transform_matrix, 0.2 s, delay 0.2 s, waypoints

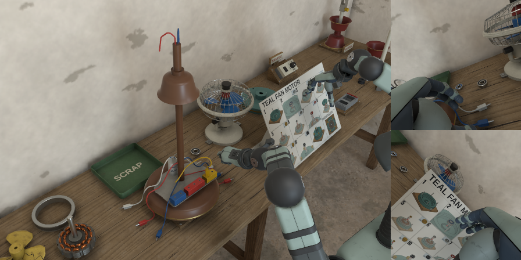R 500 -242 313, 0 0 -100, 100 0 0, 81, tips 13 -10 103, 18 89 104, 3 90 105, -11 90 102. L 586 63 131, 37 -31 -88, -86 -46 -21, 34, tips 12 -16 105, 19 -63 105, 6 -62 105, -9 -34 55. Camera -163 769 1060, 63 -47 -61, -60 -80 0
right matrix: 0.000 1.000 -0.002 0.500 1.000 0.000 0.000 -0.242 0.000 -0.002 -1.000 0.313; gripper: 0.081; thumb: 0.013 -0.010 0.103; index: 0.018 0.089 0.104; middle: 0.003 0.090 0.105; ring: -0.011 0.090 0.102
left matrix: 0.339 -0.865 0.371 0.586 -0.835 -0.458 -0.306 0.063 0.434 -0.206 -0.877 0.131; gripper: 0.034; thumb: 0.012 -0.016 0.105; index: 0.019 -0.063 0.105; middle: 0.006 -0.062 0.105; ring: -0.009 -0.034 0.055

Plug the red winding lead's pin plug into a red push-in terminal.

right matrix: 0.011 1.000 -0.002 0.501 1.000 -0.011 0.000 -0.243 0.000 -0.002 -1.000 0.312
left matrix: 0.223 -0.948 0.225 0.601 -0.929 -0.277 -0.246 0.059 0.296 -0.154 -0.943 0.111; gripper: 0.035; ring: -0.009 -0.035 0.055
